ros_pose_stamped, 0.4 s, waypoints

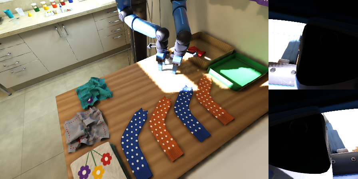R 450 -100 14, 4 4 -100, 65 -76 -1, 54. L 519 -42 14, -4 -4 -100, -66 76 0, 54. Base. Camera 1005 -514 601, -60 21 -77, 42 90 -8
right_pose: {position: {x: 0.4500, y: -0.1001, z: 0.0140}, orientation: {x: -0.937, y: -0.347, z: -0.028, w: 0.013}}
right_gripper: {position: 0.0537}
left_pose: {position: {x: 0.5193, y: -0.0415, z: 0.0139}, orientation: {x: 0.350, y: -0.936, z: 0.011, w: 0.027}}
left_gripper: {position: 0.0539}
base: {forward: 0.0000, left: 0.0000, turn_left: 0.000}

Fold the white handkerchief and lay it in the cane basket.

right_pose: {position: {x: 0.4498, y: -0.1004, z: 0.0128}, orientation: {x: -0.937, y: -0.347, z: -0.028, w: 0.012}}
right_gripper: {position: 0.0487}
left_pose: {position: {x: 0.5185, y: -0.0414, z: 0.0128}, orientation: {x: 0.350, y: -0.936, z: 0.011, w: 0.027}}
left_gripper: {position: 0.0478}
